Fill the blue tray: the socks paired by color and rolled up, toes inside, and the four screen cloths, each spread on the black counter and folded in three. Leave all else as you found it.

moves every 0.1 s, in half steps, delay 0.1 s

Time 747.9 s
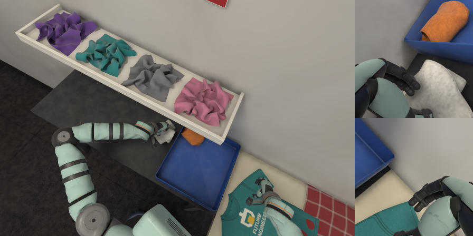C562 R609702276500600500547500588043t512511605i517567605m503567605e622665184 L508731350508599507426511433032t513483604i518438605m504438605e416675315

L499518496505500493500m500499500
L500510497
L499502498502500499500
hold
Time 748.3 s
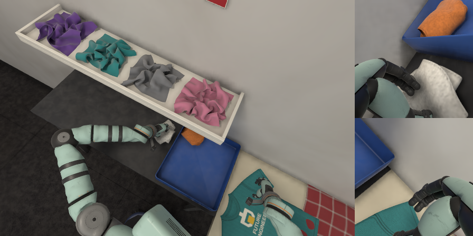C562 R609702276500600500547500588043t512511605i517567605m503567605e622665184 L508734350511599510427515434033t513484604i518438605m504438605e414677315

Lt500500501
Lt500498500i500502500m500502500
L499500498503500497500t500497500m500501500
L499500498505500496500t501490498i500506499m500503499
L497500497505500493500t501484497i500510498m500505499
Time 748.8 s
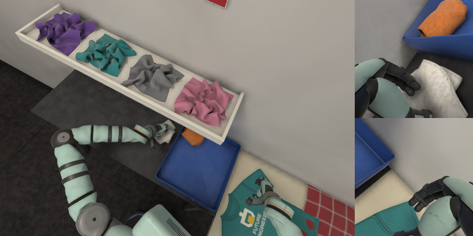C562 R609702276500600500547500588043t512511605i517567605m503567605e622665184 L508734349513598512427517434031t513482604i518439605m504439605e414678314

L497500497505500493500t501485496i500510498
L497498497505500493500t501488497i500508498m500506499
L497498497505500493500t501492498i500506499m500505499
L497498497506500495500m500505499
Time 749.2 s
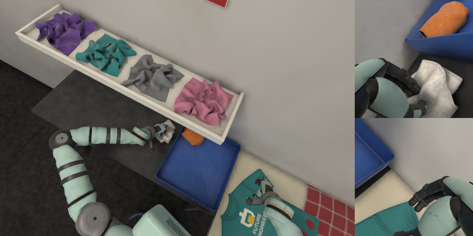C562 R609702276500600500547500588043t512511605i517567605m503567605e622665184 L508734349518597515428523435009t514468601i518449603m504444604e411679313

L499498498506500495500t500495499i500504500m500504500
L497498500505500493500t500495499i500505499m500504500
L497498497505500493500t501494498
L497500497506500495500t501493498i499506498m500504499
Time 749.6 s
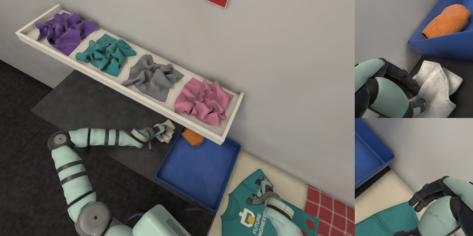C562 R609702276500600500547500588043t512511605i517567605m503567605e622665184 L507734349521596519429529436005t513467602i518450604m504447604e410680313

L499498498505500496500
L499498498502500496500m500504499
Li500507498
Lt501492497
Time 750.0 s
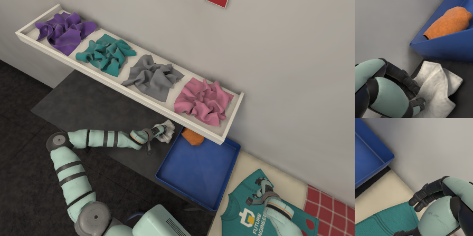C562 R609702276500600500547500588043t512511605i517567605m503567605e622665184 L507734349525594522430533437004t513466602i517451604m503449604e409681312

Lm500503499
Li500507498m500504499
L501492502497500505500
L503484503494500508500
L503482503492500509500t501491497i499508497
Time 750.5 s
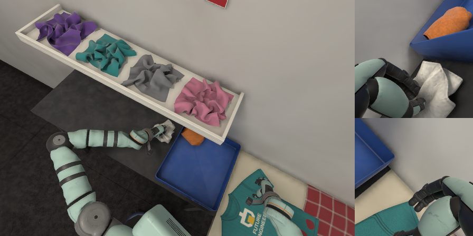C562 R609702276500600500547500588043t512511605i517567605m503567605e622665184 L507734349523595521430531436003t514466602i518451604m503450604e410681312

L503482500492500509500
L503480503492498509500
L503480503492500509500m500503499
L504480502492500509500
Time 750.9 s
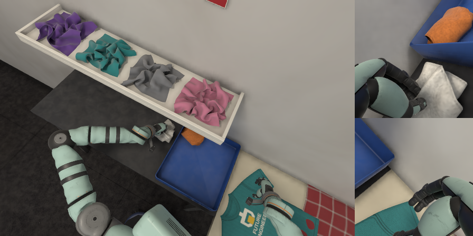C562 R609702276500600500547500588043t512511605i517567605m503567605e622665184 L508730350517597515428522434002t514466602i517451604m503451604e412677313

L503482500492500509500
L502488499494500505500t501490496
hold
L499496498
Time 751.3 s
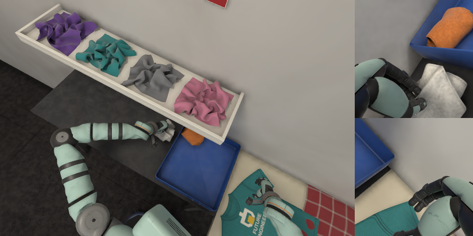C562 R609702276500600500547500588043t512511605i517567605m503567605e622665184 L509728350511599509427514433002t514466602i517451604m503452604e415675314

hold
L499498498
L499506498498498504500
L499514498495496507500
L499518498495496507500
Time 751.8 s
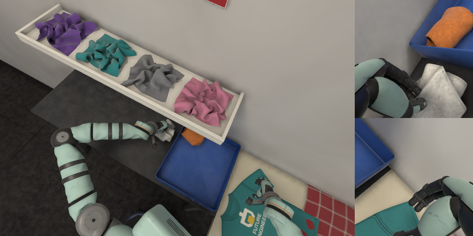C562 R609702276500600500547500588043t512511605i517567605m503567605e622665184 L509729350509599508427512432002t514466602i517451604m503452604e416675315

L499516498494496505500
L501506502497494503500t500495499i500505499m501501500e516500507
L505496503502492499500t500503501i501499500m500497501e515496506
L507492505503490497500t499514502i501490501m500490501
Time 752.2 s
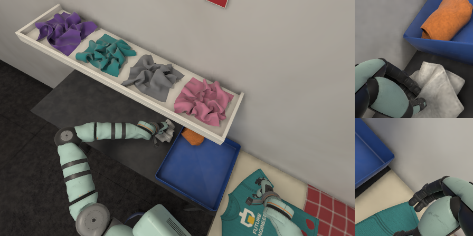C562 R609702276500600500547500588043t512511605i517567605m503567605e622664184 L509732351506600505430508429003t513467603i517452604m503451604e418675316

L506492508502490499500t499508502i501495501m500496501
L512490511497488503500t499513501i500491501m500492501
L514486514494488505500t500504500i500498500m500498500
L514484514492488506500t500507500i500493500m500493500
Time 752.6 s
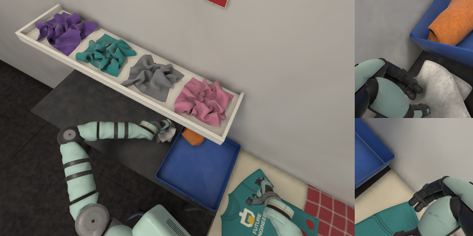C562 R609702276500600500547500588043t512511605i517567605m503567605e622664184 L511731353505600505435507424019t512476605i518445605m503445605e421674317

L515486511491488508500t500510500i500489500m500489500
L508490506494492505500t500511500i500488500m500488500
L501494502
hold
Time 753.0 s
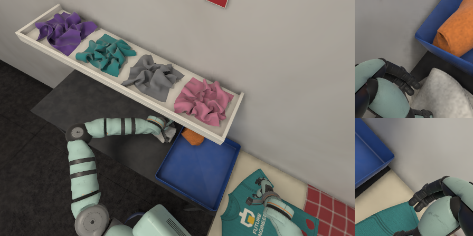C562 R609702276500600500547500588043t512511605i517567605m503567605e622664184 L514728355500600499441500419039t512486605i518435605m503434605e427673319

hold
hold
hold
hold
L499490498497502503500t500502500i500499500m500499500
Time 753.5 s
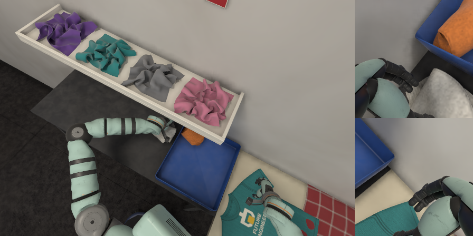C562 R609702276500600500547500588043t512511605i517567605m503567605e622664184 L514728355500600500441500419047t512490604i518431605m503430605e427673319

L497482497492504506500i500498500m500498500
L497480497491504508500t500503500
L496480495492504506500i500498500m500498500
L492488491497504503500t500507500i500493500m500493500
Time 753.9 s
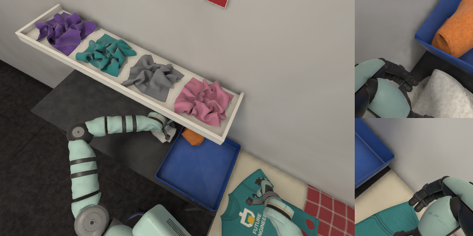C562 R609702276500600500547500588043t512511605i517567605m503567605e622664184 L513725355495600494439492421051t512493604i518429605m503429605e429671319

L487496485502504499500t500502500i500498500m500498500
L484500484505502496500t500507500i500493500m500493500
L484500484505502496500t500503500i500498500m500498500
L484500484505504496500t500508500i500492500m500492500
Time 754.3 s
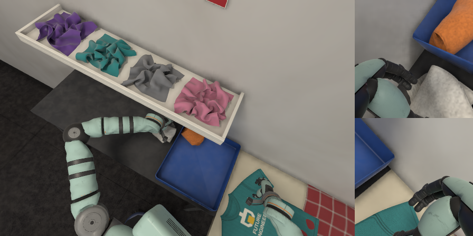C562 R609702276500600500547500588043t512511605i517567605m503567605e622664184 L511725352496600496438495422061t512497605i518424605m503424605e426671318

L486502486506504495500t501511499i500490499m500489500
L489512491508502494500t501510499m500489500
L493522495511500491500t500502500i500499500m500498500
L497528497512500490500t500503500i500497500m500497500
